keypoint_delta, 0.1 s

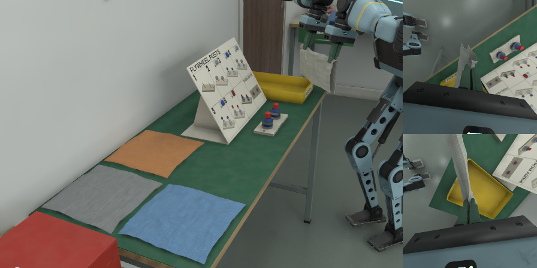R 418 508 1742, -25 97 -6, -91 -26 -32, 2. L 474 509 1562, -23 97 -8, -92 -25 -31, 2. Base. Camera 721, -2 46 89, 100 4 0

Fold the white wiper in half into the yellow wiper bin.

R499500500506501501497499498 L500500500495499498504502501 B488470515
